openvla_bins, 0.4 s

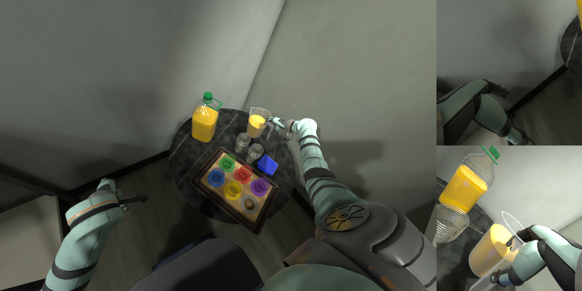R 285 -98 825, -30 33 90, -49 -86 15, 51, tips 12 7 105, 17 71 106, 3 69 106. L -317 158 466, -16 54 83, 65 69 -32, 81, tips 13 10 103, 18 -89 104, 3 -89 105. Base. Head -29 39. Camera 1172, 16 -54 -83

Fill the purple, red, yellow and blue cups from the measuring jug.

136 118 102 139 118 134 113 128 128 128 128 128 128 128 128 128 128 128 128 128 128 128 255 128 128 128 128 128 128 128 128 128 128 128 128 128 128
